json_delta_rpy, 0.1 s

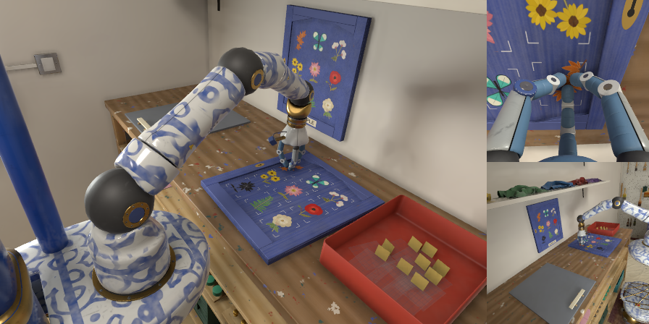R 636 154 31, 1 2 -100, 55 84 2, 7, tips 0 -11 147, 10 6 147, -10 6 147. Base. Camera -29 -462 593, 51 68 -53, 81 -59 3

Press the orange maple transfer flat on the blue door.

{"arm": {"position": {"x": 8.3, "y": -3.3, "z": -0.4}, "grip": 0.06}}
